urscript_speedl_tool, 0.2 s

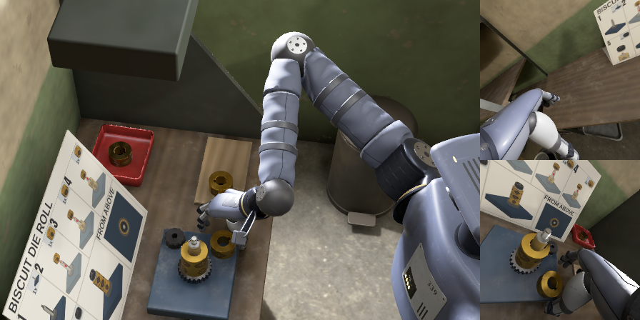R 11 1434 926, 1 100 0, -86 0 52, 79, tips 15 0 125, 24 94 126, 6 94 126, -10 40 66, -21 40 59. L 76 1249 389, 0 100 0, 97 0 24, 96, tips 15 12 123, 21 -106 124, 4 -106 125, -13 -107 122, -28 -104 102. Base. Camera 1520, 3 79 62, 100 -3 0

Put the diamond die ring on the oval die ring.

speedl(in_tool([0.000, 0.002, 0.091, 0.00, 0.00, 0.00]), a=5) # right
rq_move(44) # right
set_thumb([0.000, 0.000, 0.000]) # right
set_index([0.000, 0.000, 0.000]) # right
set_middle([0.000, 0.000, 0.000]) # right
set_ring([0.000, 0.000, 0.000]) # right
set_little([0.000, 0.000, 0.000]) # right
speedl(in_tool([0.000, 0.000, 0.000, 0.00, 0.00, 0.00]), a=5) # left
rq_move(0) # left
set_thumb([0.000, 0.000, 0.000]) # left
set_index([0.000, 0.000, 0.000]) # left
set_middle([0.000, 0.000, 0.000]) # left
set_ring([0.000, 0.000, 0.000]) # left
set_little([0.000, 0.000, 0.000]) # left
set_base([0.000, 0.000, 0.00])
